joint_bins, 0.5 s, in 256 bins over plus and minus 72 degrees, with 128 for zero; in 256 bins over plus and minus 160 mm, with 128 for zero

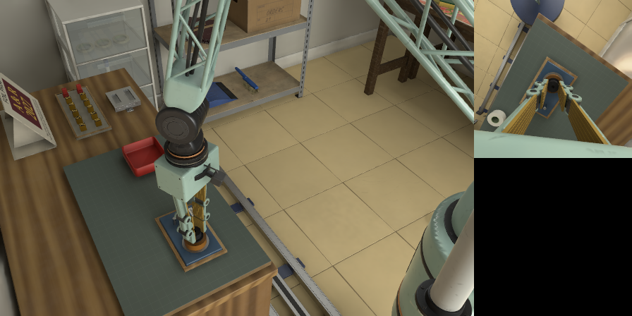R joints -47 43 124 0 14 -157, 457 459 85, 0 0 -100, -42 91 0, 28. Torso joints 214. Camera -187 709 921, 65 -37 -67, -50 -87 0

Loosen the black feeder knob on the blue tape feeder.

128 128 128 129 128 138 56 128
